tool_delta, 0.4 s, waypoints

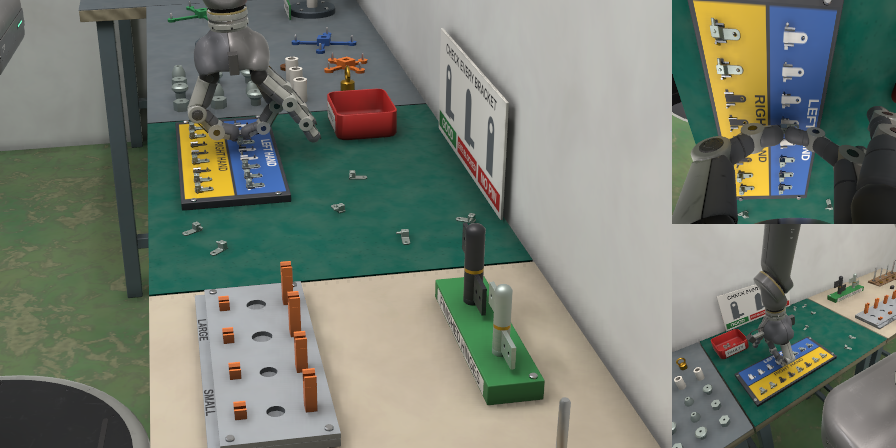R -160 631 1627, 4 100 1, 99 -4 14, 1, tips 0 -13 158, 30 112 167, 0 11 160, -30 111 167. Camera 1446, -1 43 90, 100 2 0

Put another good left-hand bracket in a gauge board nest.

R500500510500500500499t500503499i500500500m500496498r500500500
